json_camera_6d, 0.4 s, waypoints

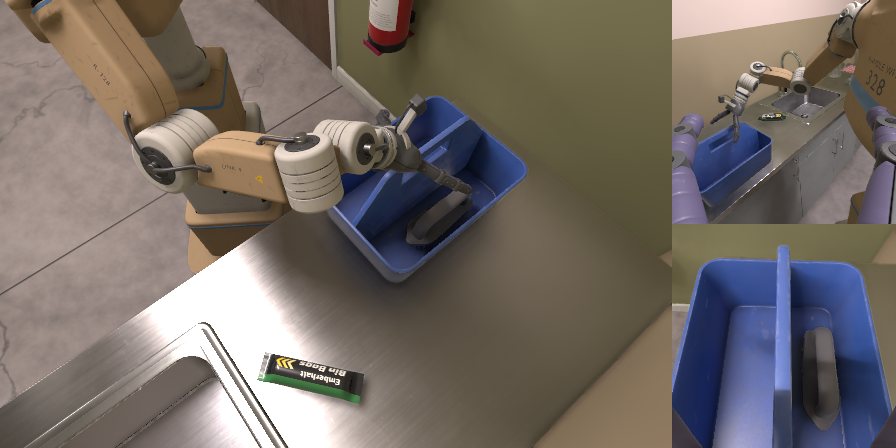R 156 -128 714, 62 -12 78, 61 70 -37, 126, tips 0 -100 129, 0 100 131. L -87 -682 641, -12 92 -37, -99 -7 14, 126, tips 0 75 146, 0 -74 147. Camera 793, -3 -44 -90
{"right": {"position": [0.156, -0.128, 0.714], "rotation": [0.501, -0.703, -0.506, 0.608, 0.701, -0.372], "gripper": 0.126, "thumb": [0.000, -0.100, 0.129], "index": [0.000, 0.100, 0.131]}, "left": {"position": [-0.087, -0.682, 0.641], "rotation": [-0.102, -0.381, -0.919, -0.988, -0.070, 0.138], "gripper": 0.126, "thumb": [0.000, 0.075, 0.146], "index": [0.000, -0.074, 0.147]}}

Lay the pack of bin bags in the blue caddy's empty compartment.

{"right": {"position": [0.154, -0.138, 0.690], "rotation": [0.512, -0.712, -0.481, 0.615, 0.695, -0.372], "gripper": 0.126, "thumb": [0.000, -0.102, 0.126], "index": [0.000, 0.103, 0.128]}, "left": {"position": [-0.087, -0.682, 0.641], "rotation": [-0.102, -0.381, -0.919, -0.988, -0.070, 0.139], "gripper": 0.126, "thumb": [0.000, 0.075, 0.146], "index": [0.000, -0.074, 0.147]}}
